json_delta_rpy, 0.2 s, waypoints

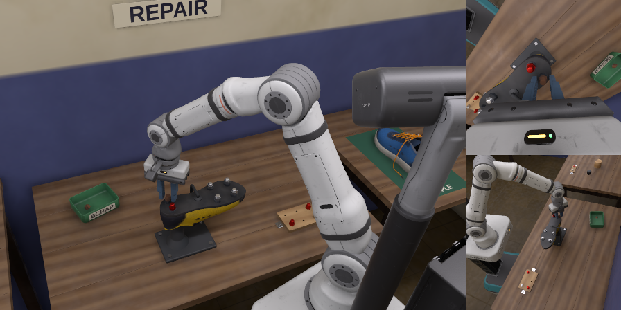R 534 205 195, 0 1 -100, 75 66 1, 24. Base. Camera -260 609 1057, 61 -48 -63, -58 -81 6

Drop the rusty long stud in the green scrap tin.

{"arm": {"position": {"x": -0.3, "y": -0.4, "z": 1.2}, "rotation": {"roll": 0.1, "pitch": -0.1, "yaw": -0.7}, "grip": 0.00}, "base": {"forward": -1.0, "left": 0.0, "turn_left": 0.0}}
